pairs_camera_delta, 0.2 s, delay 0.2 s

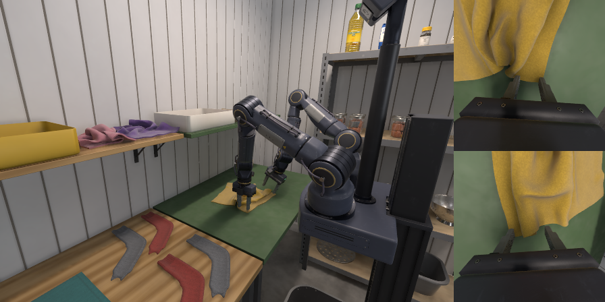R 249 215 1268, -28 83 48, -70 -52 49, 64. L 85 276 1089, 0 96 27, 82 15 -56, 39. Base. Camera 585, 1 -96 -27

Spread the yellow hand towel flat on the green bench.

R: position x=+0 y=+7 z=+3 rotation rx=+0.0 ry=+0.0 rz=+0.1 grip=+3 | L: position x=+0 y=+8 z=+2 rotation rx=+0.1 ry=-0.1 rz=+0.4 grip=+1 | base forward=+0 left=+0 turn_left=+0.0
